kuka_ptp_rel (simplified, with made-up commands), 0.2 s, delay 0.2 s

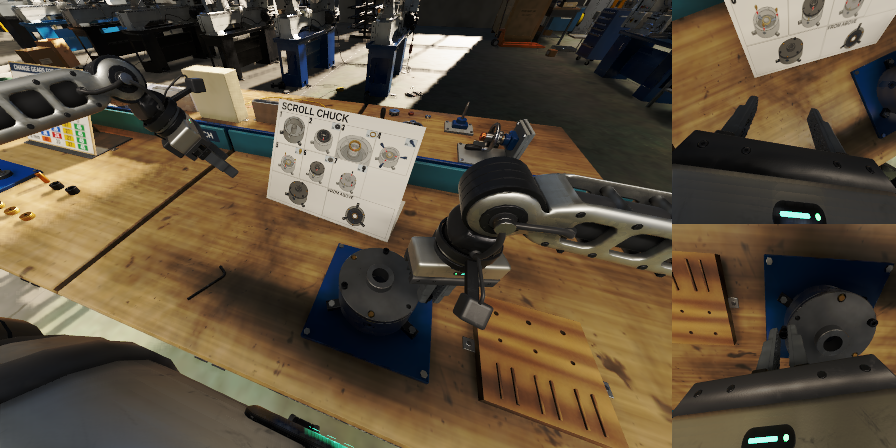R joints 82 31 -87 123 -96 93 -104, 324 -68 143, 0 0 -100, -28 96 0, 12. L joints 101 84 -99 96 -75 65 -29, 468 415 208, 40 -30 -86, -61 -80 0, 70. Torso joints 480. Base. Head 19 47. Camera 115 26 493, 65 22 -73, 32 -95 0

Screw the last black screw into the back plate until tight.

R: PTP_REL {A1 -0.38, A2 -0.53, A3 -0.86, A4 -0.50, A5 -0.74, A6 -0.81, A7 -0.83}
R: GRIP(0.0)
L: PTP_REL {A1 0.07, A2 0.01, A3 0.06, A4 -0.09, A5 0.08, A6 0.14, A7 -0.07}
SET_torso({t1 -1.0})
